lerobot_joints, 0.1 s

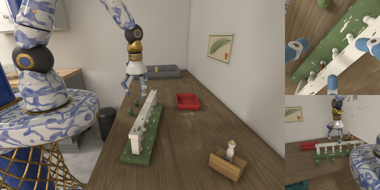R joints -11 19 14 127 -7 34 30, 388 142 152, 0 1 -100, 100 -1 0, 76, tips 0 -46 146, 40 23 146, -39 23 146. Torso joints 582. Base. Camera 448 -472 391, -6 92 -38, 100 4 -6
{"j1.pos": -10.7, "j2.pos": 19.2, "j3.pos": 13.9, "j4.pos": 126.8, "j5.pos": -7.4, "j6.pos": 34.5, "j7.pos": 30.5, "grip.pos": 53, "thumb_x.pos": 0.0, "thumb_y.pos": -46.2, "thumb_z.pos": 146.2, "index_x.pos": 39.9, "index_y.pos": 23.0, "index_z.pos": 146.1, "middle_x.pos": -39.4, "middle_y.pos": 22.9, "middle_z.pos": 146.1, "t1.pos": 582.3, "forward.pos": 0.0, "left.pos": 0.0, "turn_left.pos": 0.0}

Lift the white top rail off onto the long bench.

{"j1.pos": -8.6, "j2.pos": 18.5, "j3.pos": 10.5, "j4.pos": 127.9, "j5.pos": -6.5, "j6.pos": 34.0, "j7.pos": 34.0, "grip.pos": 54, "thumb_x.pos": 0.0, "thumb_y.pos": -46.5, "thumb_z.pos": 146.2, "index_x.pos": 40.2, "index_y.pos": 23.2, "index_z.pos": 146.2, "middle_x.pos": -39.7, "middle_y.pos": 23.1, "middle_z.pos": 146.1, "t1.pos": 582.3, "forward.pos": -0.1, "left.pos": 0.0, "turn_left.pos": 0.0}
